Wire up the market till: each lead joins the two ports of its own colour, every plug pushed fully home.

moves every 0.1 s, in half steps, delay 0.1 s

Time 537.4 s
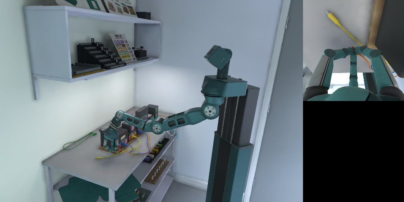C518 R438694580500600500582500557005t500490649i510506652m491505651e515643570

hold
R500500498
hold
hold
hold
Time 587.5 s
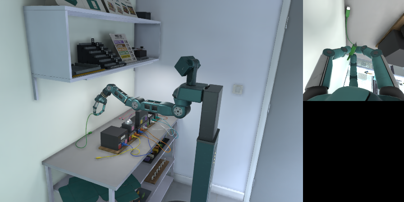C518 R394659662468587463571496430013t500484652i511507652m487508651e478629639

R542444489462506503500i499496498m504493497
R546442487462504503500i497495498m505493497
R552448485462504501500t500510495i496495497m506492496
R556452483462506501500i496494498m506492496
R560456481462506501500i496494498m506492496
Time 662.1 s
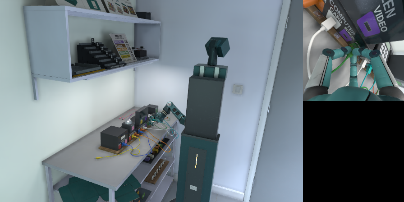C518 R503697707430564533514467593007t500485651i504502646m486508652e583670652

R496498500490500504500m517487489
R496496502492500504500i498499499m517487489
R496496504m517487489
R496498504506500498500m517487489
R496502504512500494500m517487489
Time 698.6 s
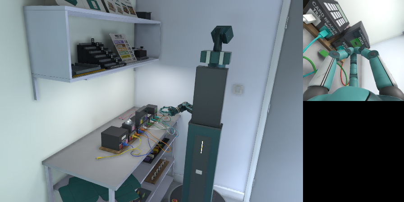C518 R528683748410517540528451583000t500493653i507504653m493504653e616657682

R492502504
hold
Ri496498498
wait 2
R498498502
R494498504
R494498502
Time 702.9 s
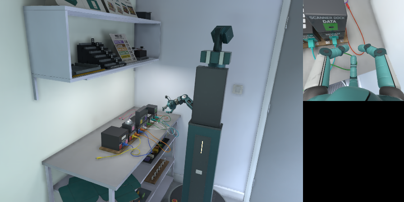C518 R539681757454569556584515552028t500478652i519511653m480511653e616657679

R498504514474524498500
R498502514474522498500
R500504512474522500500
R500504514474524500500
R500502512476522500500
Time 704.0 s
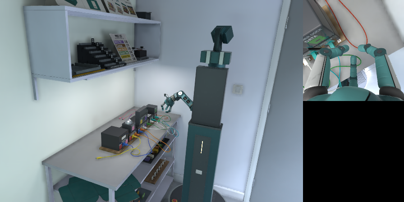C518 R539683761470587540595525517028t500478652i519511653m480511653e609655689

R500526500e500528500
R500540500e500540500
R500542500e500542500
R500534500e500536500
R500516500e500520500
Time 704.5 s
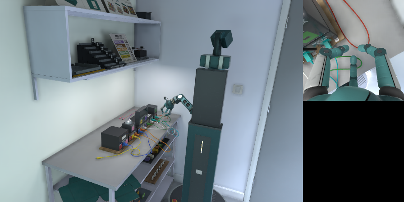C518 R539692761470587540595525517028t500478652i519511653m481511653e609664689

hold
R500500500
hold
hold
R502526500500500498500
R502550500
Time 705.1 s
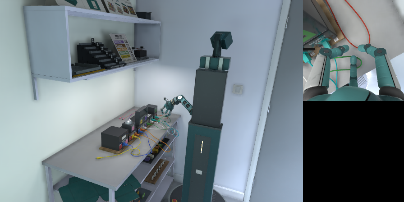C518 R539693761470587540595525517028t500478652i519511653m481511653e609664689

R500548500
R502534502
R508518518
R515506538
R515500548
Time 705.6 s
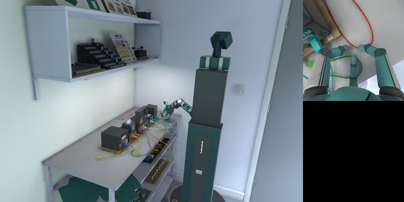C518 R540703763471587540595525517028t500478652i519511653m481511653e610665688

R511500548
R509500548
R505498550
R501498550
R501500548
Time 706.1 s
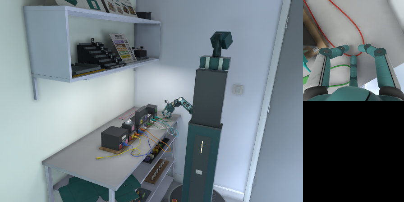C518 R543703776471587540595525517028t500478652i519511653m481511653e607661698

R501500548
R499500550
R499498550
R497498548
R497500548
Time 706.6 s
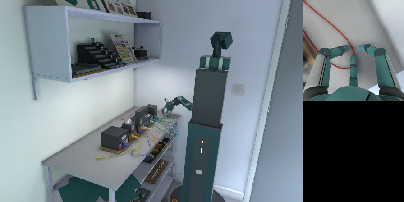C518 R543703790471587540595525517028t500478652i519511653m481511653e604655710

R497500548
R495500548
R495500546
R498498528
R500498506
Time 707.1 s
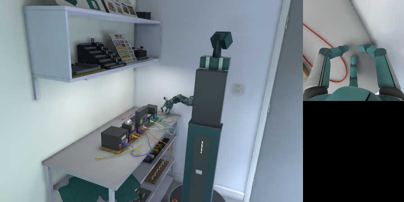C518 R542703803471587540595525517028t500478652i519511653m481511653e600643724

R502496488
R504490478
R502474478
R500458486
R500440494
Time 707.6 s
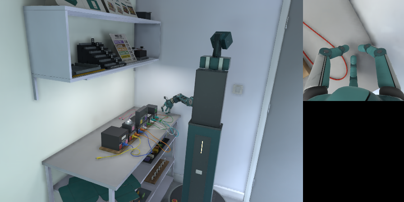C518 R542700801471587540595525517028t500478652i519511653m481511653e601647720

R500432500
R500456502
R500486500
R500498500
hold
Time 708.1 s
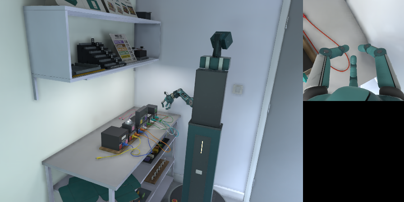C518 R542688800471587540595525517028t500478652i519511653m481511653e602647720

R500500494500502500500
R503508454500514500500
R505514412500528498500
R508514390502534498500
R508512388502536500500
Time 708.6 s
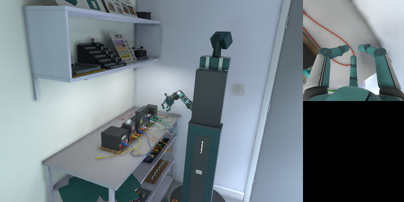C518 R543690785479587545597524500028t500478652i519511653m481511653e604659703

R510514392500536500500
R510514394500534500500
R510514394500534500500
R512512402500530502500
R507506440500518502500
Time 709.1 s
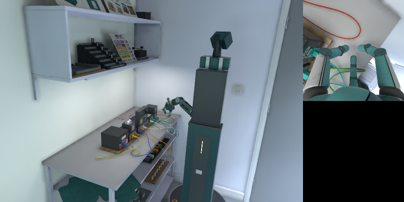C518 R547694756493586550592525470028t500478652i519511653m481511653e613667678

R502502480500508500500
hold
hold
hold
hold
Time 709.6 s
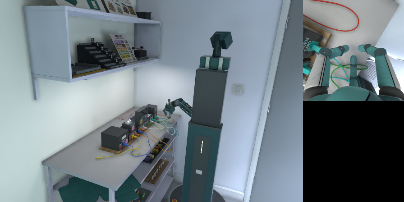C518 R547694753495586550591525467028t500478652i519511653m481511653e613667677

R502526500
R502550500
R500548500
R502534504
R512518516
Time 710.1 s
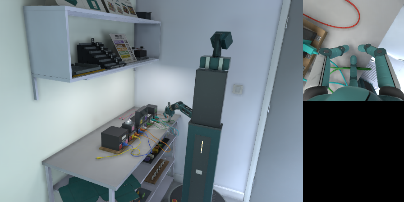C518 R547702753495586550591525467028t500478652i519511653m481511653e615667676

R522506530
R525500540
R525500542
R523500542
R521500542
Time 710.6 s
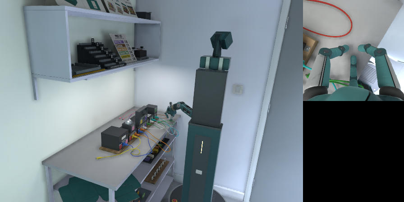C518 R553704764495587550591525467028t500478652i519511653m481511653e614667679

R521500542
R519500542
R517500542
R517500544
R515500546
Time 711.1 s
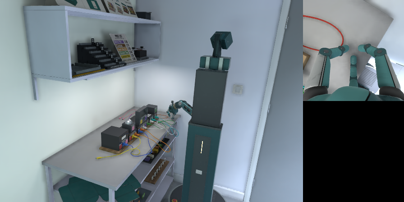C518 R558704774495587550591525467028t500478652i519511653m481511653e613666684

R511500546
R507500544
R503498546
R499498546
R493500546
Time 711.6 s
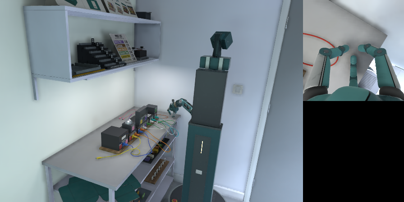C518 R560704787495587550591525467028t500478652i519511653m481511653e610663693

R483500542
R475500540
R469500536
R465500531
R462500527
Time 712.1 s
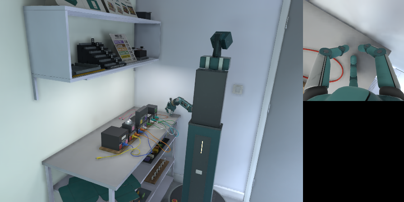C518 R553704799495587550591525467028t500478652i519511653m481511653e603657706

R462500523
R460500523
R460500523
R460500523
R462500521
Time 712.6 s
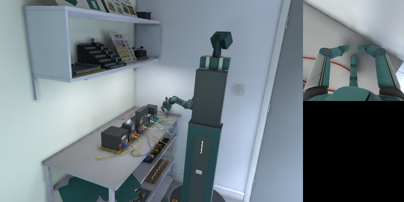C518 R543704805495587550591525467027t500478652i519511653m481511653e597650713

R476500512
R494498502m499501500
R510494494
R520490490
R518474490
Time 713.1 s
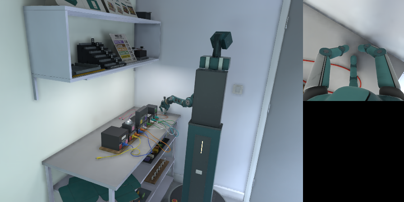C518 R541703806495587550591525467028t500478652i519511653m480511653e594647716

R512458494
R506440498
R502432500
R500454500
hold
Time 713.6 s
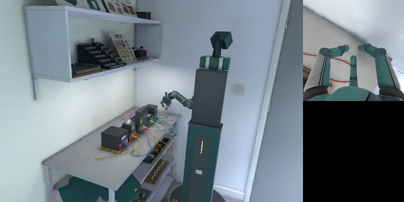C518 R543689805495586550591525467028t500478652i519511653m480511653e596649714

hold
hold
R498494500
R500482500e500482500
R500466500e500464500
R500458500e500456500
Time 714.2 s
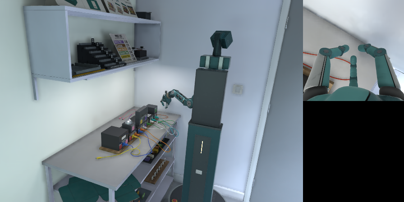C518 R543686805495586550591525467028t500478652i519511653m480511653e596648714

R500462498e500460500
R500474498e500470500
R500490500
hold
hold
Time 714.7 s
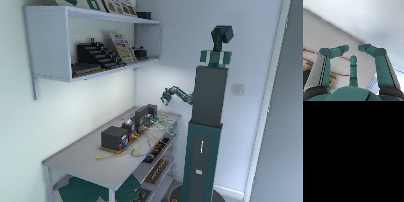C518 R543679805495587550591525467028t500478652i519511653m480511653e596639714

hold
hold
R498502486506486498500
R494504470510470494500
R495506464512466494500
R495506466512466494500
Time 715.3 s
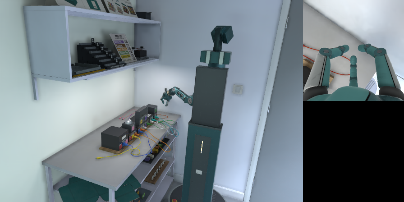C518 R542679802491585552595524478028t500478652i519511653m480511653e597641712

R495508468512466494500
R495506468512466494500
R497506468512466494500
R497506468512466494500
R495506468512466494500
